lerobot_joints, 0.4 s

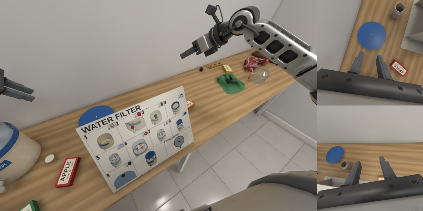R joints 62 64 -45 100 -100 61 0, 566 -286 364, 66 38 -65, 50 -87 0, 47. L joints 69 52 -50 68 -90 87 -61, 568 340 289, 25 -40 -88, -94 -33 -11, 33. Torso joints 483. Base. Camera 116 -23 576, 66 -20 -73, -29 -96 0
{"right_j1.pos": 61.8, "right_j2.pos": 63.6, "right_j3.pos": -45.1, "right_j4.pos": 100.1, "right_j5.pos": -99.6, "right_j6.pos": 61.1, "right_j7.pos": 0.3, "right_grip.pos": 42, "left_j1.pos": 69.5, "left_j2.pos": 51.7, "left_j3.pos": -50.1, "left_j4.pos": 67.8, "left_j5.pos": -90.2, "left_j6.pos": 87.3, "left_j7.pos": -61.0, "left_grip.pos": 30, "t1.pos": 483.1, "forward.pos": 0.0, "left.pos": 0.0, "turn_left.pos": 0.0}

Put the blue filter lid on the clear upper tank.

{"right_j1.pos": 61.8, "right_j2.pos": 63.6, "right_j3.pos": -45.1, "right_j4.pos": 100.1, "right_j5.pos": -99.5, "right_j6.pos": 61.1, "right_j7.pos": 0.2, "right_grip.pos": 42, "left_j1.pos": 58.9, "left_j2.pos": 47.0, "left_j3.pos": -49.4, "left_j4.pos": 71.5, "left_j5.pos": -92.1, "left_j6.pos": 68.3, "left_j7.pos": -44.8, "left_grip.pos": 26, "t1.pos": 483.1, "forward.pos": -0.1, "left.pos": 0.0, "turn_left.pos": 0.0}
